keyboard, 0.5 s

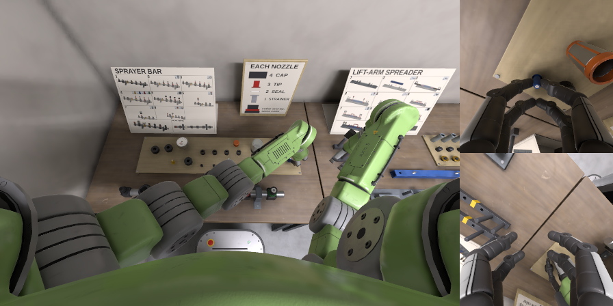R 414 652 304, 0 100 0, -77 0 -63, 49, tips 18 -38 147, 18 27 147, -18 26 147, -18 -29 147. L 282 775 373, 22 97 15, -56 0 83, 8, tips 18 13 146, 18 -12 146, -18 -7 144, -18 6 145. Base. Head 0 63. Camera 808, 0 89 45, 100 0 0

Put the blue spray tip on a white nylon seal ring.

R> a22 f4 w3 q5 x27 thumb 0 10 -1 index 0 -9 -2 middle 0 -9 -2 ring 0 11 -2 L> a40 r61 s19 q2 x8 thumb 0 -3 -1 index 0 3 -1 middle 0 2 0 ring 0 -2 0
